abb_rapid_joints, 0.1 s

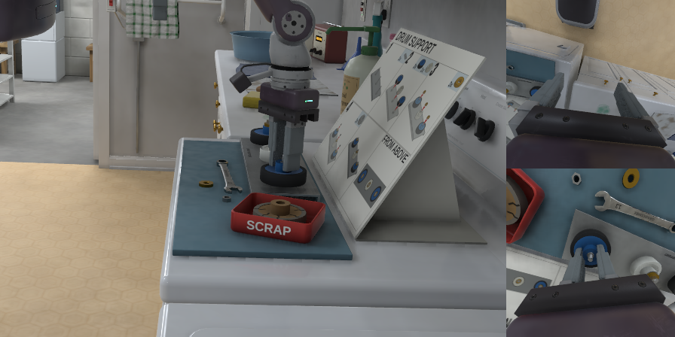R joints 12 64 16 62 0 39 -40, 553 -296 61, 0 -1 -100, -47 88 -1, 25. L joints -1 8 19 123 0 30 1, 355 184 252, 1 0 -100, 0 100 0, 94. Torso joints 903. Base. Camera 325 -1399 370, 15 95 -28, 99 -14 6
T_ROB_R: MoveAbsJ [12.1,63.5,16.0,61.6,-0.4,38.5,-40.2], vmax, fine, tool0;
T_ROB_R: g_MoveTo 25.2;
T_ROB_L: MoveAbsJ [-0.7,8.1,18.9,122.7,0.2,30.0,0.5], vmax, fine, tool0;
T_ROB_L: g_MoveTo 94.0;
Set_torso [902.6];
Set_base [0.0,0.0,0.0];

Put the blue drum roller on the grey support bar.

T_ROB_R: MoveAbsJ [12.2,63.5,16.1,61.6,-0.4,38.6,-40.2], vmax, fine, tool0;
T_ROB_R: g_MoveTo 38.2;
Set_base [0.1,0.0,0.0];
